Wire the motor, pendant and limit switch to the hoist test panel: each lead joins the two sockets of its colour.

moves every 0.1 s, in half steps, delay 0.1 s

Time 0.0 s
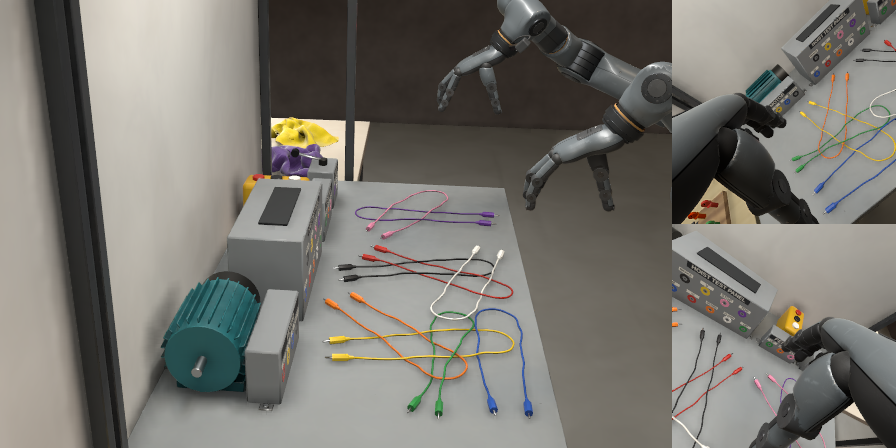C524 R576621685501600500403501523096t517487622i529606624m506607625r482607621e650608746 L597622556499600500597501476096t517513622i529394623m506393625r482393621e680637526

hold
R500496500 L500496500
R500484500e500484500 L500484500e500484500
R500468500e500466500 L500468500e500468500
R502454500e500456500 L502454500e500456500
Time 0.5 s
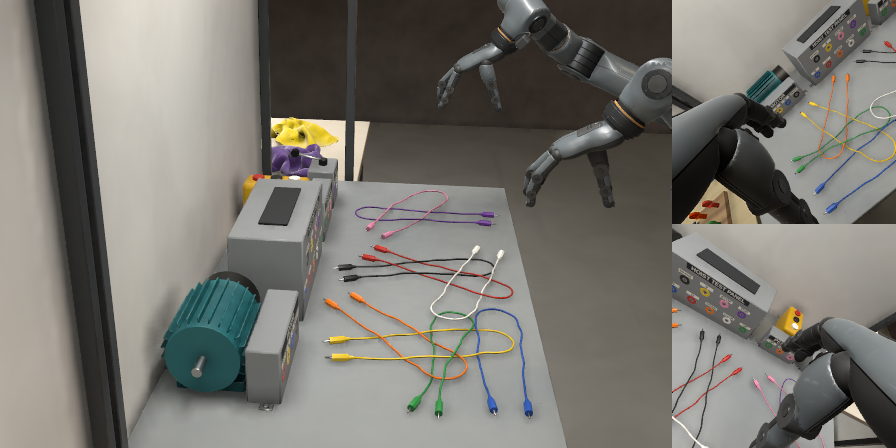C524 R576618685501600500403501523096t517487622i529606624m506607625r482607621e650607745 L597619556499600500597501476096t517513622i529394623m506393625r482393621e680635526

R502446502e500452498 L502446500e496450500
R500448500e500452498 L500448500e496452500
R500456500e500456500 L500456502e500456500
R500458500e500456500 L500458500e502456500
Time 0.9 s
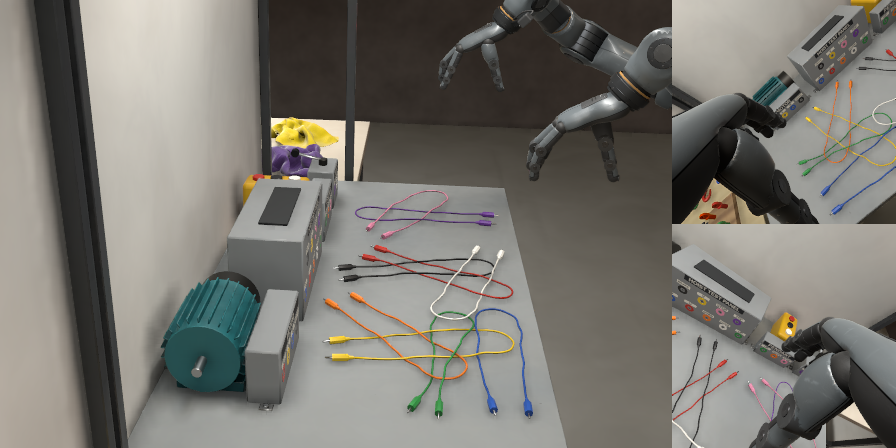C524 R576607685501600500403501523096t517487622i529606624m506607625r482607621e650597745 L597608556499600500597501476096t517513622i529394623m506393625r482393621e679625526

R500460500e500460500 L500460500e502458500
R502458500e500460500 L502458500e500460500
R502460500e500460500 L502460500e500460500
R500468500e500464502 L500468500e502466500
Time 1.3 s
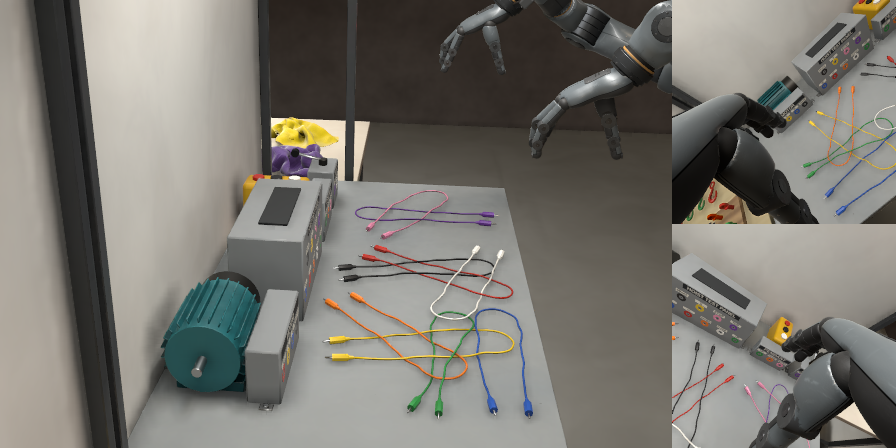C524 R576598685501600500403501523096t517487622i529606624m506607625r482607621e650587745 L597599556499600500597501476096t517513622i529394623m506393625r482393621e679616526

R500480500e500474504 L500480500e504476500
hold
hold
hold
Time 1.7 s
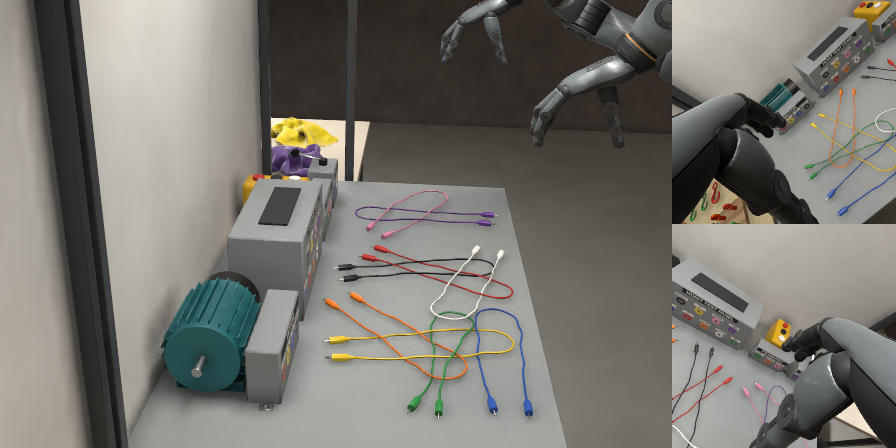C524 R576595685500600500403500523096t517487622i529606624m506607625r482607621e650582746 L597596556499600500597501476096t517513622i529394623m506393625r482393621e680611526

hold
hold
Lm500501500
Lm500515500r501508501
L500500502m500547486r503537497
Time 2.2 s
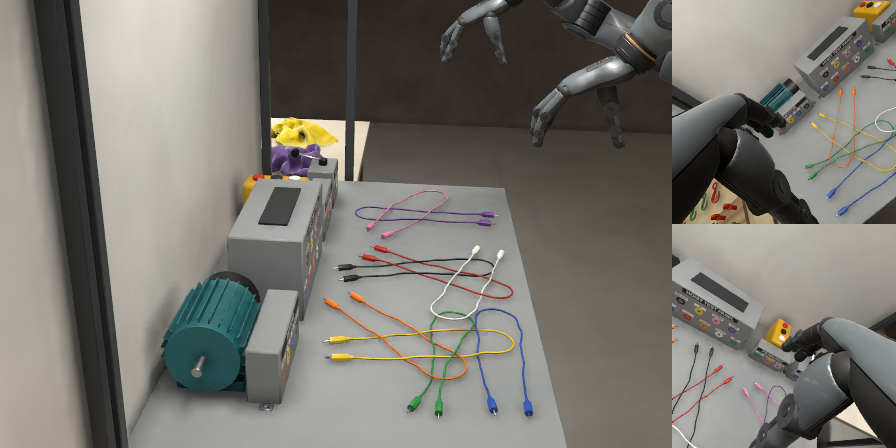C524 R576595685501600500403500523096t517487622i529606624m506607625r482607621e650582746 L597595556499600500597501476096t517513622i529394623m506396625r482394621e680611526

Li500501500m500556466r505563472
L500500500m500545454r504557453
Lm500520463r502530451
Lr500507470
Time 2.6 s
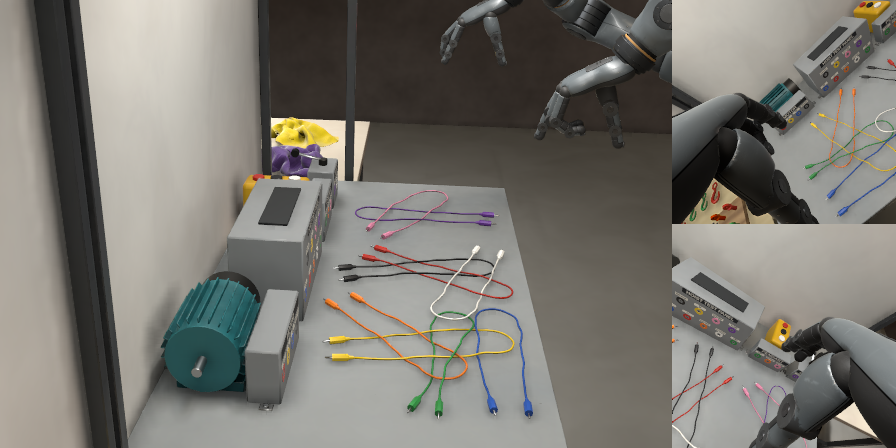C524 R576595685501600500403501523096t517487622i529606624m506607625r482607621e650582746 L597596556499600500597501476072t517513622i529395624m506453587r487458587e680611526

Lr500499489
Lr500500496
Rm500499500
Rm500485500r501492501
Rm500453486r503463497
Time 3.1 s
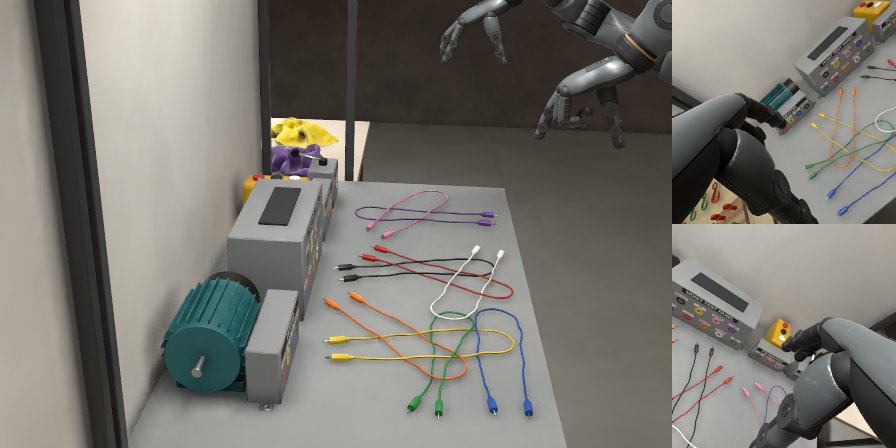C524 R576595685501600500403501523096t517487622i529606624m506606625r482607621e650582745 L597596556499600500597501476071t517513622i529395624m506456575r487460567e680611526

Ri500499500m500444466r505437472
Rm500455454r504445451
Rm500480463r502470454
Rr500493473
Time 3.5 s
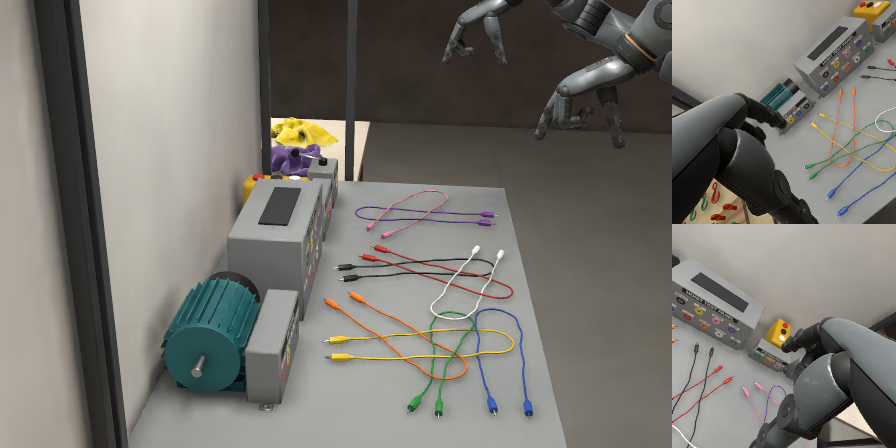C524 R576595685501600500403501523072t517487622i529605624m506547587r487542586e650582745 L597596556499600500597501476071t517513622i529395624m506456575r487460567e680611526

hold
Rr500500494
Rt500505502i499490502 L500498500t500495502i499510502
R500496500t500511502i498484500 L500494500t500489502i498516500
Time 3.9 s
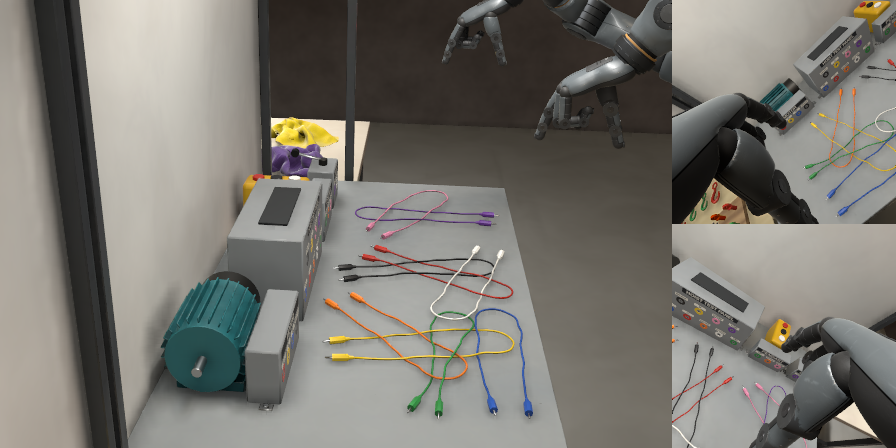C524 R576595685501600500403501523071t517487622i529605624m506544576r487540569e650582745 L597596556499600500597501476071t517513622i529395624m506456575r487460567e680611526

R500494500i499485498 Li499515498
Rt500510501i499488493 Lt500490501i499512493
Rt500509496i499489486 Lt500491496i499511486
Rt500510492i499489487 Lt500490492i499511487
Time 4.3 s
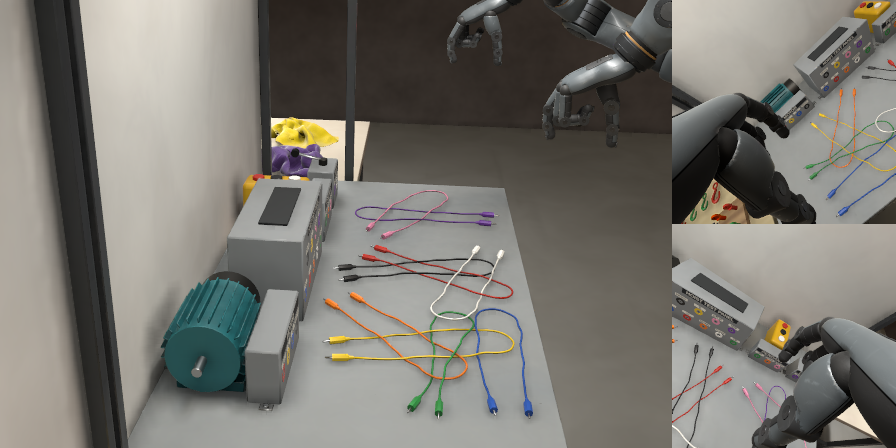C524 R576594685501600500403501523049t517499624i527585620m506544575r487540567e650582745 L597595556499600500597501476049t517501624i527415620m506456575r487460567e680610526

Rt500511487i499490491 Lt500489487i499510491
Rt500511487i499490497 Lt500489486i499510497
Rt500511490i499490499 Lt500489490i499510499
Rt500511495i499495500 Lt500489495i499505500
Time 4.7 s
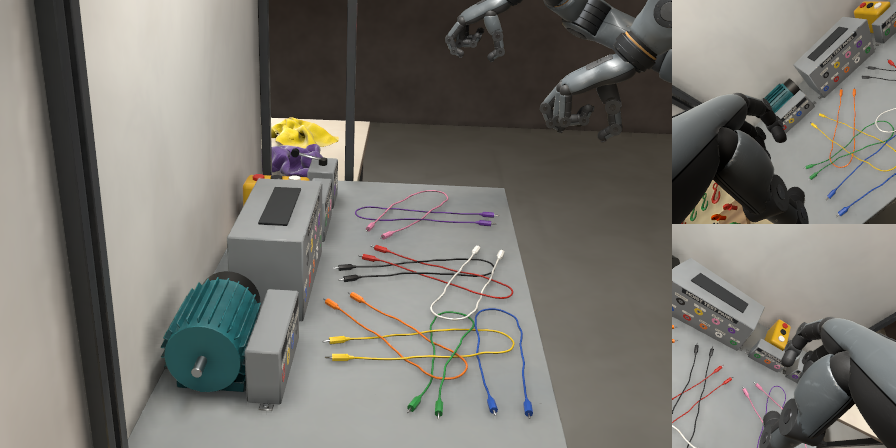C524 R576594685501600500403501523030t517512612i526573609m506544575r487540567e650582745 L597595556499600500597501476030t517488612i526427609m506456575r487460567e680610526

Rt500509498i499495500 Lt500490499i500505500
Rt500507500i500498500m500500499 Lt500494500i500502499m500500499
Rt501509497i499489495m500500497r500500498 Lt501491498i499511495m500500497r500500498
Rt500499500i500499500m500500499r500500499 L498500504t500501500i500502500m500500499r500499500
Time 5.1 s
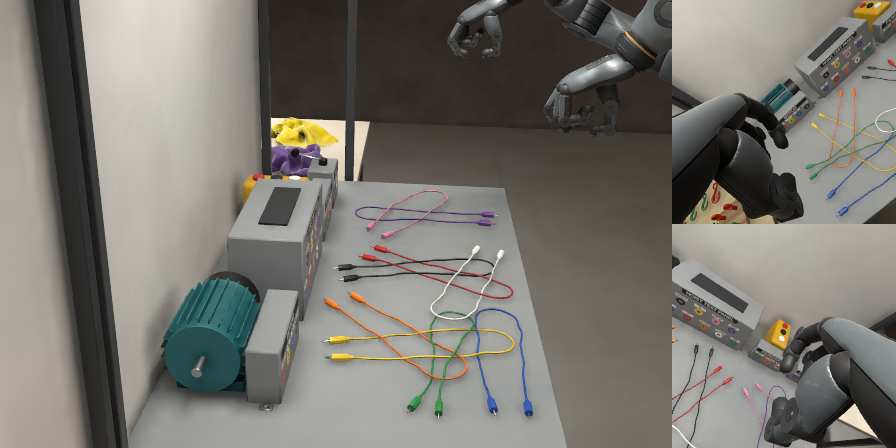C524 R576594685501600500403501523014t517525608i526566609m506544575r487540567e650582745 L597595556499600500597501476014t517475608i526434608m506456575r487460567e680610526

Rt500501500r500500501 L496502508500502500500t500499500m500500501
Rt499500502m500500501r500500501 L492504510498504502500t499500501i500496503r500500501
R500500502t501506498i500493497m500499500r500500499 L490506512498504502500t501491497i499508496m500500499r500500499
Rt500501500i500501500m500500501r500500499 L488508516498504502500t500499500i500499500m500501500r500501500e492500502
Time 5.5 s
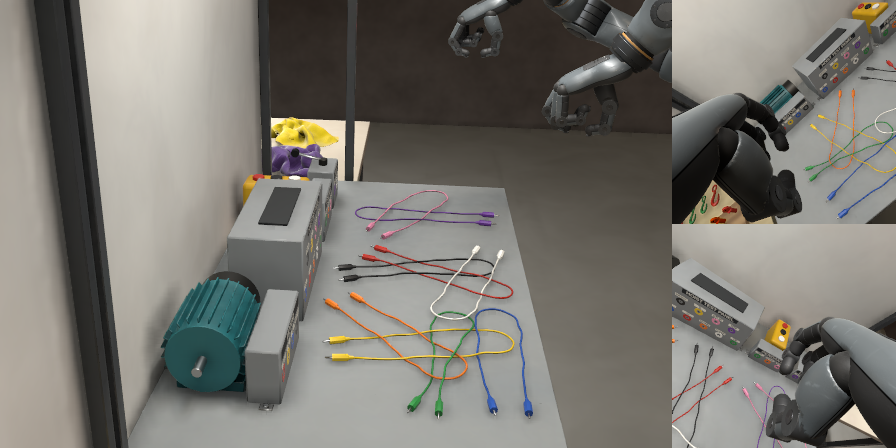C524 R576594685501600500403500523011t517526608i526564609m506544574r487540567e650582745 L596595558499600499597501475011t517474608i525436609m506456575r487459567e679610526

Ri500501500r500500501 L486510520498506502500m500501500e488506502
Rr500500501 L481512524498506502500t499503502m500500501e488502502
Rt500500501i500502501 L479514528498508502500e490498502
L479516530498508502500e486500504
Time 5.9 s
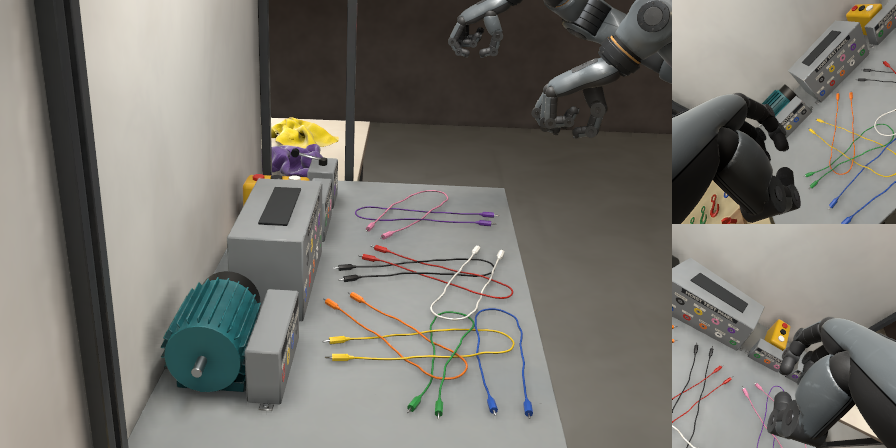C524 R576594685501600500403501523010t517528607i526564608m506544575r487540567e650582745 L592598562497600498596502470009t517472608i526436609m506457575r487460567e676610527

L479518534496510504500e488504502
L477520538496510504500e486500502
L475522541496512504500e484498502
Re500498500 L475524543496514504500e482500504
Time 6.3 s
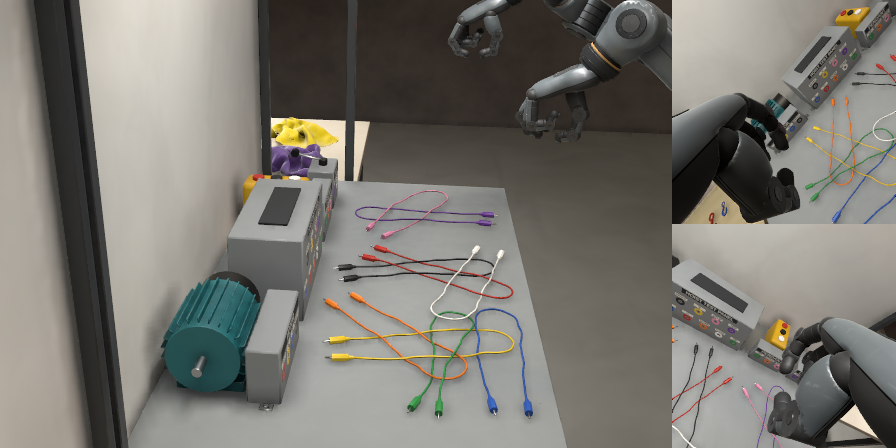C524 R576594685501600500403500523009t517528608i526565609m506544575r487540567e650582745 L587602570495600495593503463010t517472608i526436609m506456575r487460567e673609527

L477524546496514506500e482498504
L477528548494514506500e482498504
L477532546492514506500e482500504
L475534535488512508500e480500506
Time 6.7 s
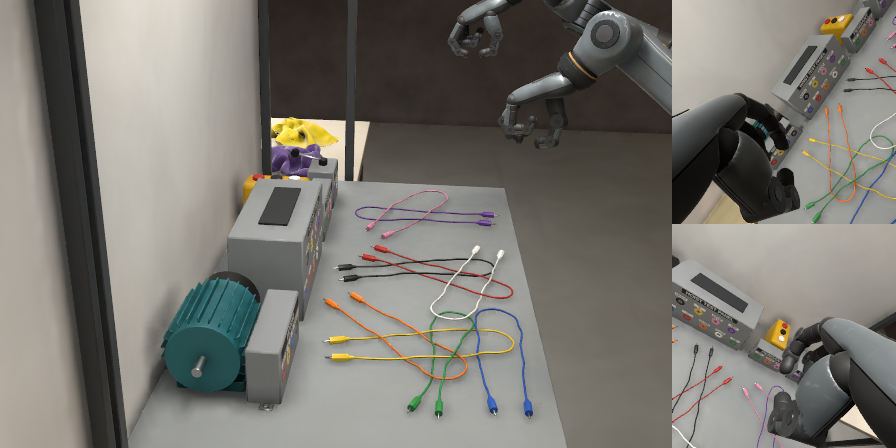C524 R576594685501600500403500523009t517528608i526565609m506544575r487540567e650582745 L581608580491599491588504453010t517472608i526436609m506456575r487460567e669608528

L474538521480508508500e484498504
L472538503468506509500e484494504
L472536483460502511500e486496504
L475530471454498513500e488494504
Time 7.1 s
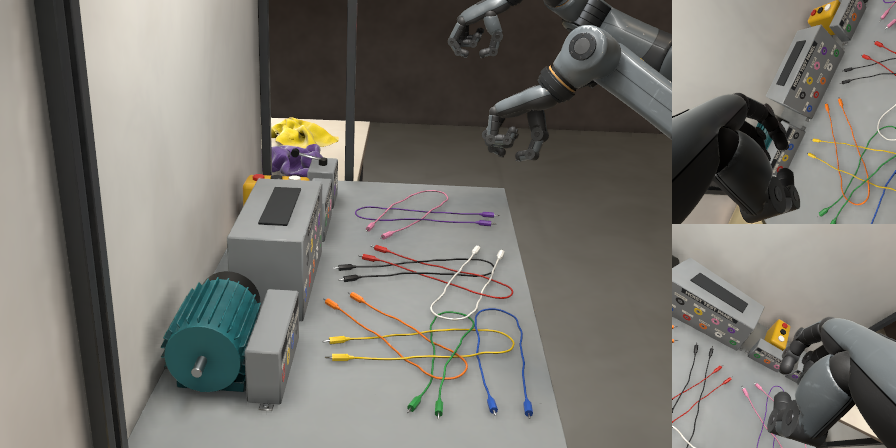C524 R576594685501600500403501523009t517528608i526565609m506544575r487540567e650582745 L576615583485596477585501448010t517472608i526436609m506456575r487460567e666607529

L477524465452498513500e488496504
L481514466450498515500e490494504
L483508468448498515500e490494502
L487502470446500517500e490498504
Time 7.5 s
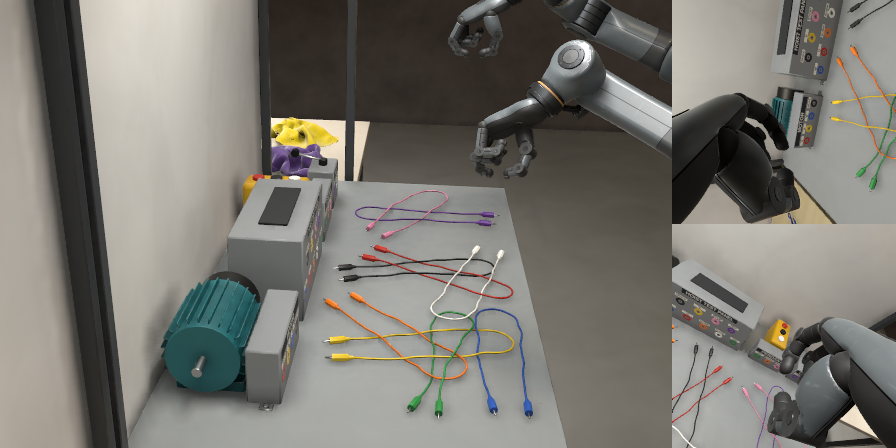C524 R576594685501600500403500523009t517528608i526565609m506544575r487540567e650582745 L570620575477580444587491451010t517472608i526436609m506456575r487460567e663606530

L491494476446500517500e490498502
L494490482446502517500e492490504
L498480486444502521500e492488506
L506472486445498523500e494492504
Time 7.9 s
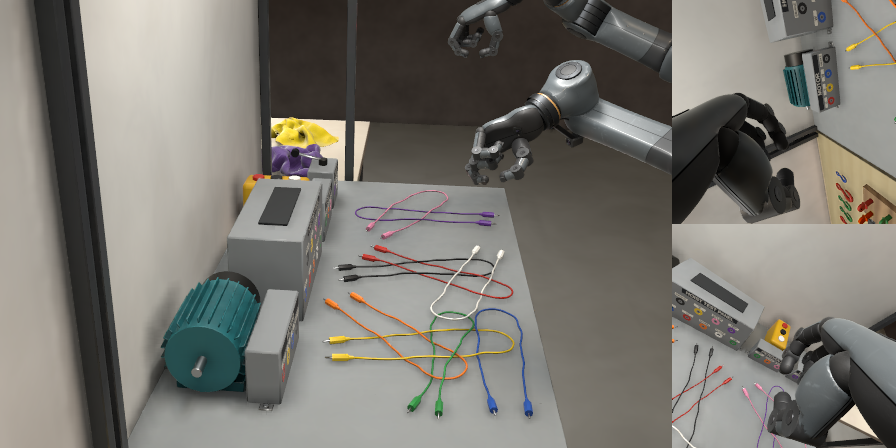C524 R576594685501600500403501523009t517528608i526565609m506544575r487540567e650582745 L567617568468543415589482457010t517472608i526436609m506456575r487460567e661604531

L516458482449492527500e498492502
L533442475451482535500e502496498
L551428471457474543500e506494496
L569416469463470553500e510488500
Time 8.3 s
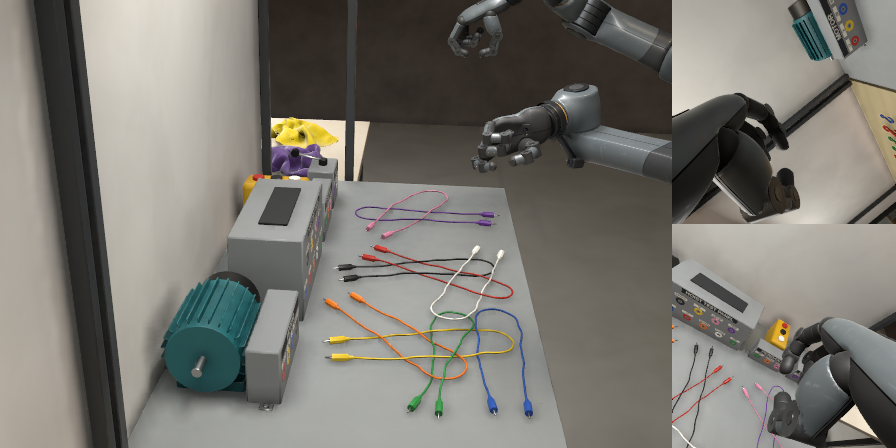C524 R576594685501600500403501523009t517528608i526565609m506544575r487540567e650582745 L571608564470506405594487469010t517472608i526436609m506456575r487460567e661603531

L579414476465470559500e512480498
L576418488461476563500e510474500
L566426505455486561500e508460504
L553434525445496557500e506446508
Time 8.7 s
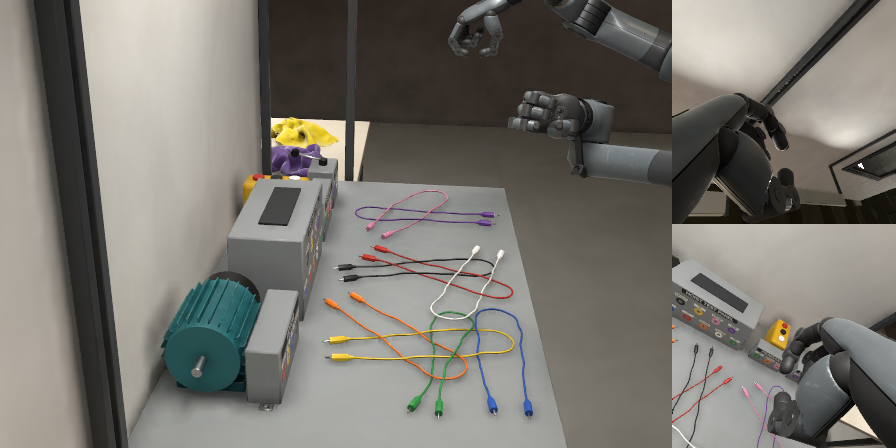C524 R576594685501600500403501523009t517528608i526565609m506544575r487540567e650582745 L590586559497467406595528488010t517472608i526436609m506456575r487460567e664597531

L541446543435506551500e504436514
L533460559427516544500e504430520
L531480569421522536500e501430524
L534498577417528532500e499430530
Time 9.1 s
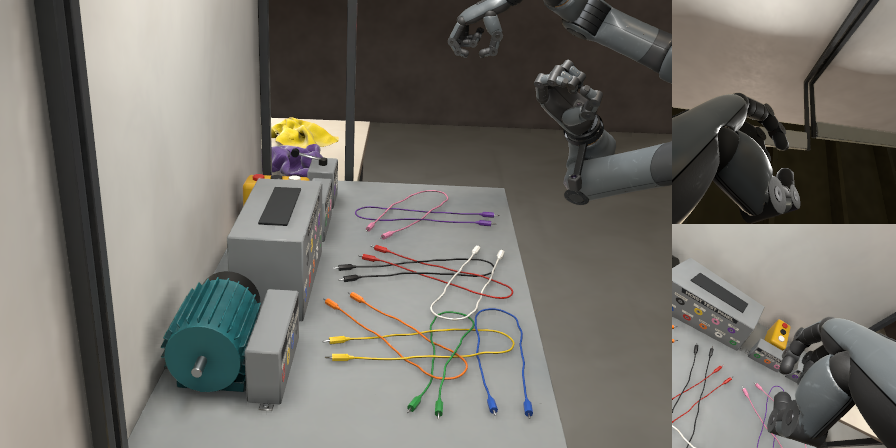C524 R576594685501600500403501523009t517528608i526565609m506544575r487540567e650582745 L599575571510427432579548461010t517472608i526436609m506456575r487460567e664583535

L536518577417534526500
L538538573416540520500
L543558565414544514500
L547574549414546508500
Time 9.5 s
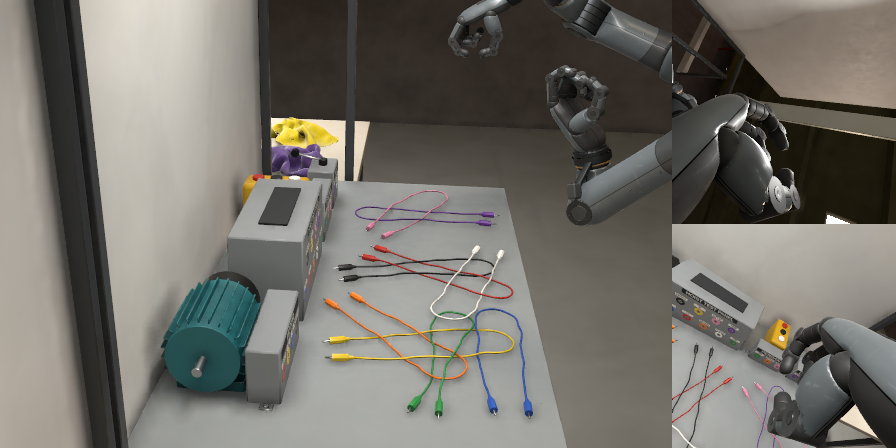C524 R576594685501600500403501523009t517528608i526565609m506544575r487540567e650582745 L606579587514404477558527423010t517472608i526436609m506456575r487460567e664572541

L549584531412546502500
L546594515406540494500e495448552
L518602504402516494500e507458540
L472586501416480506500e524474517
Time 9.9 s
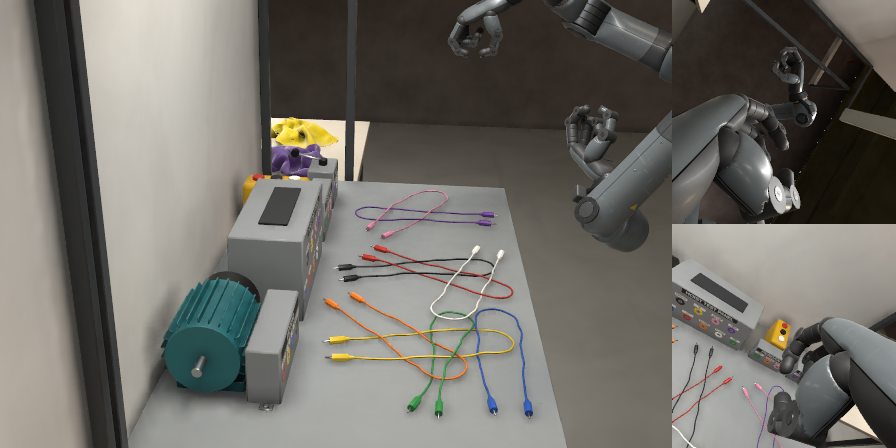C524 R576594685501600500403501523009t517528608i526565609m506544575r487540567e650581745 L617600597517412545527460412010t517472608i526436609m506456575r487460567e662558554

L434558503440456519500e536490493
L414540500456446521500e538502479
L408532494464442519500e537508477
L410530486466444515500e533512477
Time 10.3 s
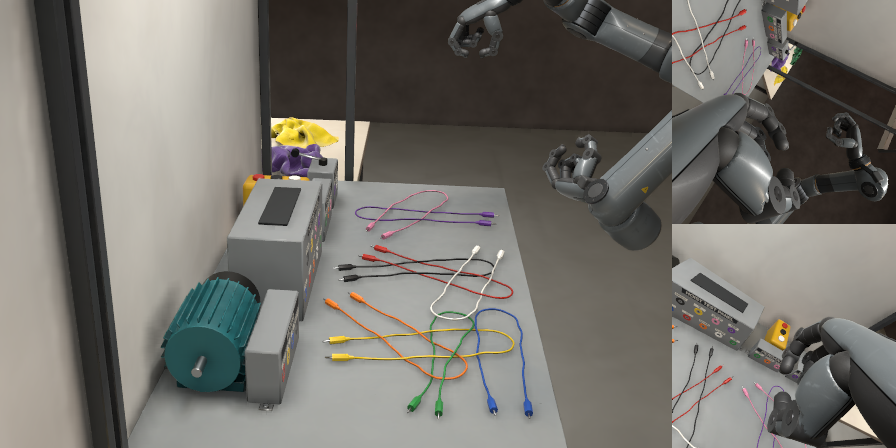C524 R576594685501600500403501523009t517528608i526565609m506544575r487540567e650582745 L602614598504442581555434450010t517472608i526435609m506456575r487460567e670558550

L414530480468446509500e531514477
L419528474468448505500e527516477
L425530470468452501500e524518479
L433532469468456497500e520520480
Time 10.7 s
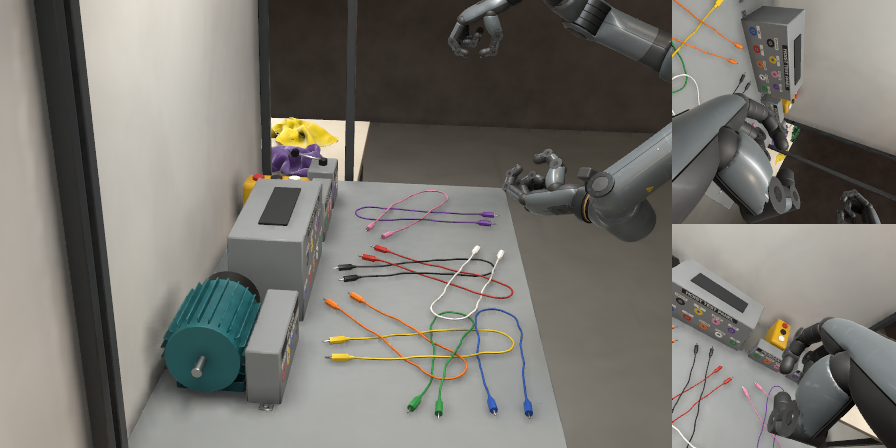C524 R576594685501600500403501523009t517528608i526565609m506544575r487540567e650581745 L586621595478460589571431487010t517472608i526435609m506456575r487460567e674561546

L443532467470458493500e518520480
L449532467470460491500e514520480
L459536469472464487500e510522482
L469536471474468483500e508522484
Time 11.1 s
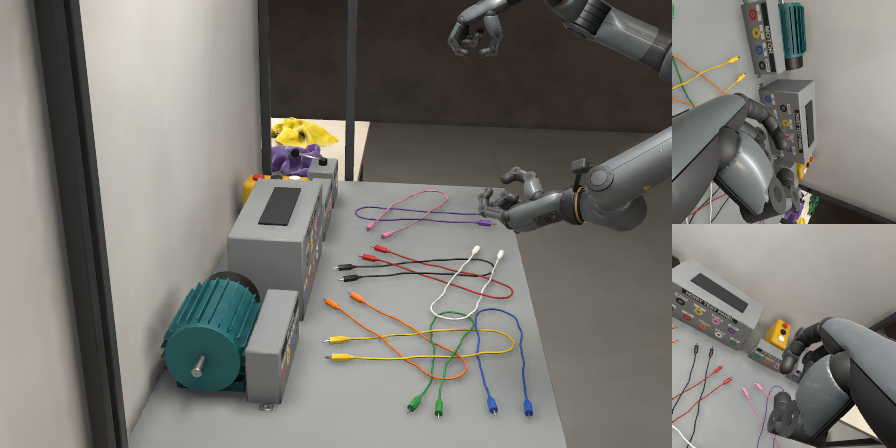C524 R576594685501600500403501523009t517528608i526565609m506544575r487540567e650581745 L572629587450482585568431525010t517472608i526435609m506456575r487460567e678565541

L477538475474472481500e506522484
L482538478472476479500e502522484
L490538480474478477500e500522486
L496536482475482475500e498520488
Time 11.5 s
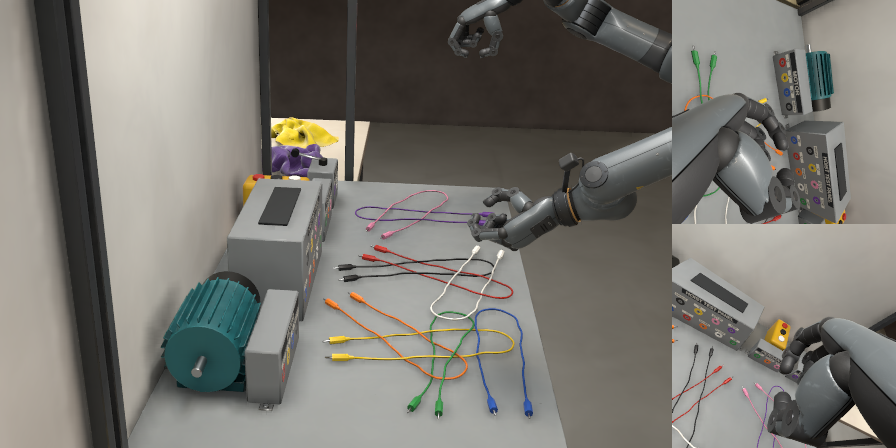C524 R576594685501600500403501523009t517528608i526565609m506544575r487540567e650581745 L565639580432509572548431554010t517472608i526435609m506456575r487460567e679571537

L504534486477484475500e496520490
L510532490479488474500e496520490
L514530492479490474500e494518490
L518528494479492474500e492516492
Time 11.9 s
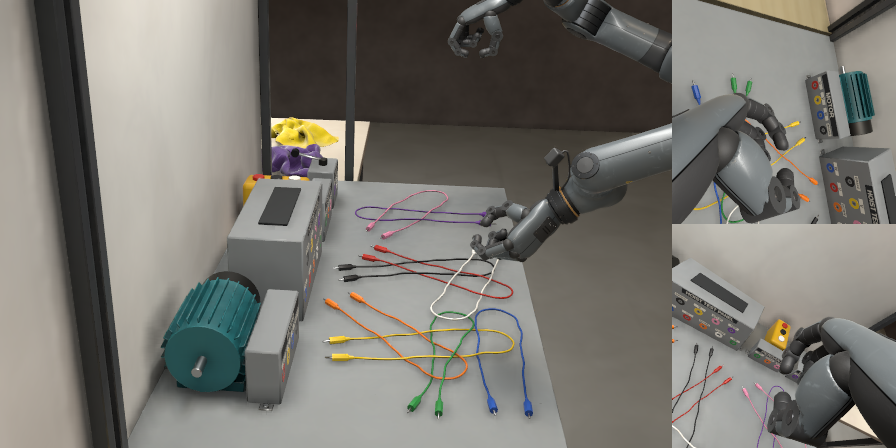C524 R576594685501600500403501523009t517528608i526565609m506544575r487540567e650581745 L566647577428534561529434570010t517472608i526435609m506456575r487460567e678576535

L520524496481494474500e490516494
L524522501481496474500e490514494
L526518501481498476500e490512496
L526514499483498476500e490512496
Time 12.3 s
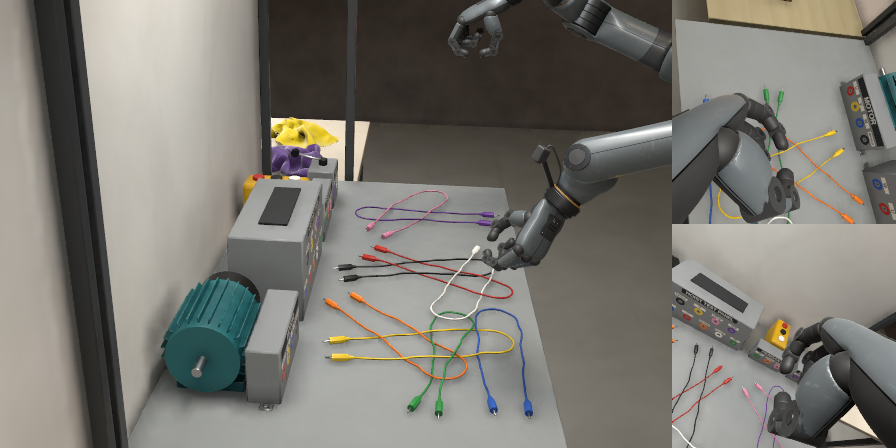C524 R576594685501600500403501523009t517528608i526565609m506544575r487540567e650582745 L571653576435556551513442580010t517472608i526435609m506456575r487460567e676579534

L528514497485498476500e490510496
L528510497484500478500e490508498
L528510495482502480500e492508498
L528510489482502480500e494508498
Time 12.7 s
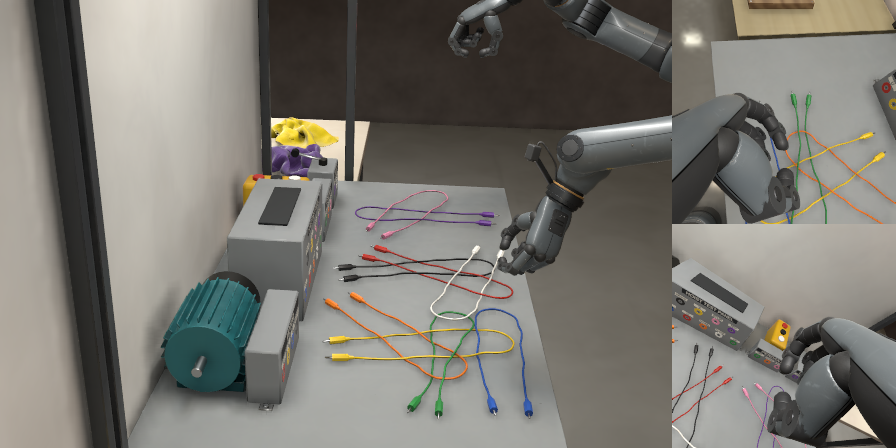C524 R576594685501600500403500523009t517528608i526565609m506544575r487540567e650581745 L577656575444570544504449586010t517472608i526435609m506456575r487460567e675580533

L526508483482500482500e494506498
L525506477482500484500e496504500
L523506472480500486500e496504500
L521506468480500488500e500504498
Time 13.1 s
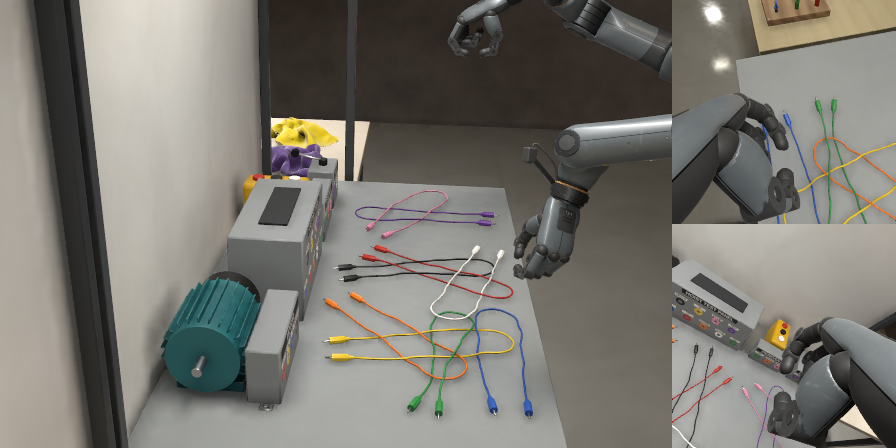C524 R576594685501600500403501523009t517528608i526565609m506544575r487540567e650581745 L583659571455583534499461592010t517472608i526435609m506456575r487460567e674581533

L519506468482500490500e502504498
L517506468484498492500e504504498
L515504470484498492500
L511502472486498494500
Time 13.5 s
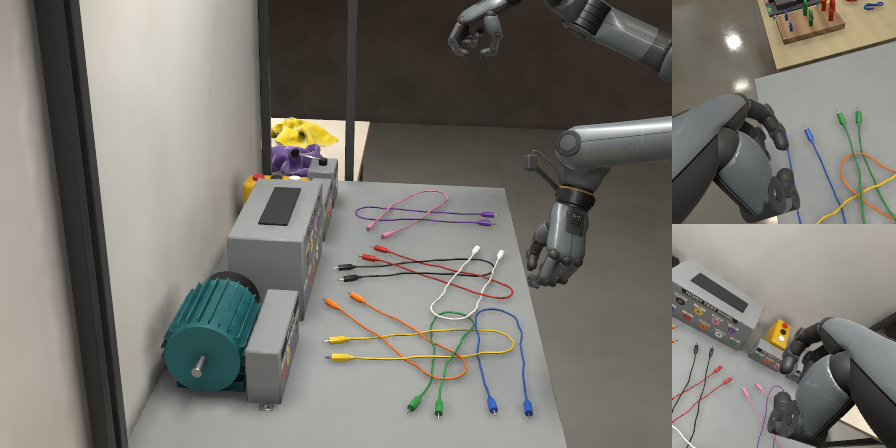C524 R576594685501600500403501523009t517528608i526565609m506544575r487540567e650582745 L588661562463590521495475597010t517472608i526435609m506456575r487460567e675582532

L508502478490498496500
L506500486494500498500
L504500492496500498500
hold
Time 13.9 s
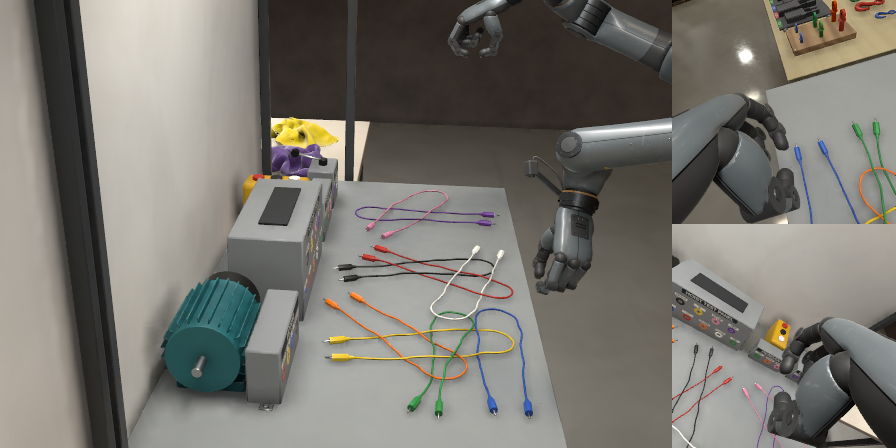C524 R576594685501600500403501523009t517528608i526565609m506544575r487540567e650582745 L590661558465593515494482598010t517472608i526435609m506456575r487460567e675582532

hold
hold
B502500503
B509500514
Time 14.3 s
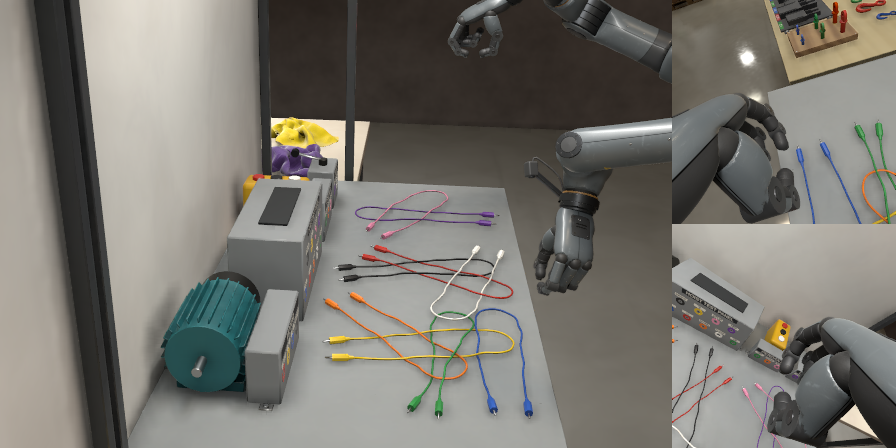C524 R576594685501600500403501523009t517528608i526565609m506544575r487540567e650582745 L590661558466593514494483598010t517472608i526435609m506456575r487460567e675582532

B520501531
R492502498 L496502498 B530501548
R486506493 L492506495 B538502559
B544503566
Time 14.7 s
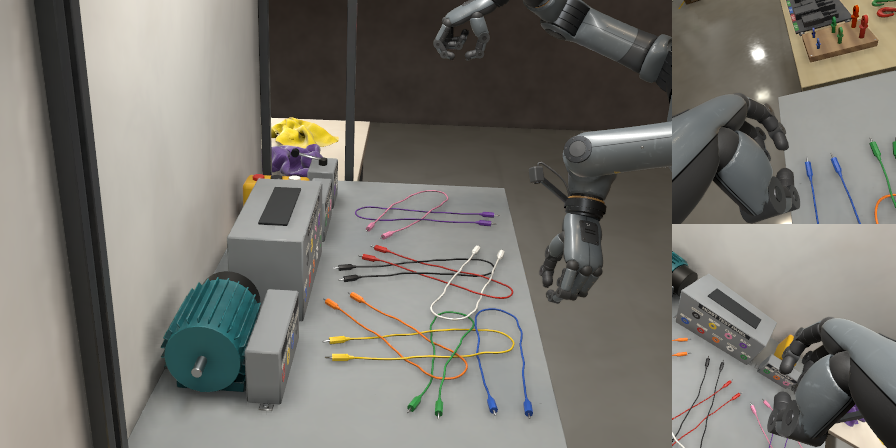C524 R561594669500600500401500510009t517528608i526565609m506544575r487540567e626582738 L591661545464593509481483597010t517472608i526435609m506456575r487460567e678582530

B545503569
L503500496 B543503565
B539502558
B533502548
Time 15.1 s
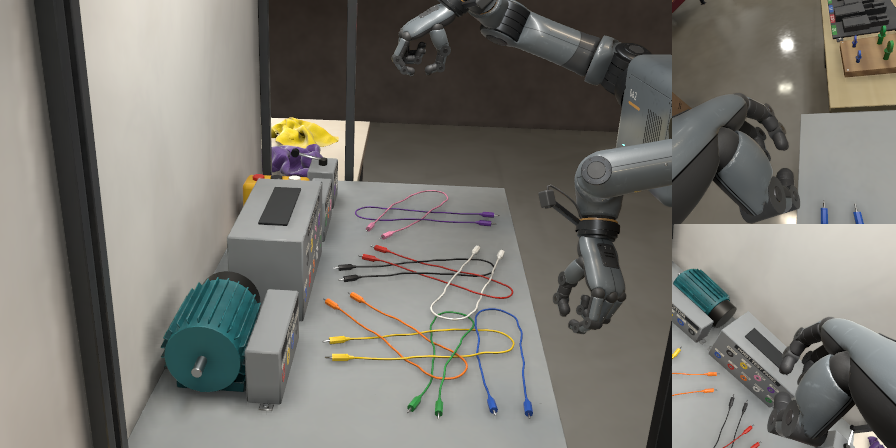C524 R540594639501600500401501490009t517528608i526565609m506544575r487540567e592582720 L595661523463593502462483591010t517472608i526435609m506456575r487460567e685582528

L503498503 B524501535
L500498504 B512501518
R506496507 L501496507 B507500500
B514500485
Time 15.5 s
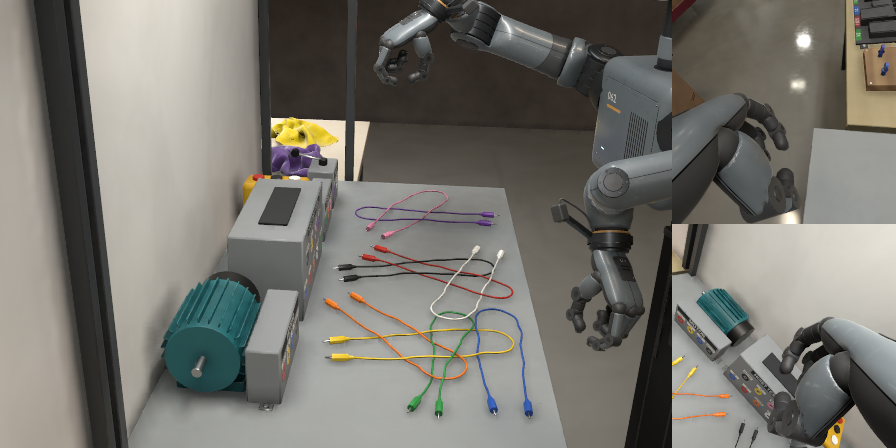C524 R534594628501600501401501483009t517528608i526565609m506544575r487540567e580581713 L597662517463593500456482588010t517472608i526435609m506456575r487460567e685582527

B529500469
R488506503 L488502502 B543499456
B551498446
R478510503 B555497442
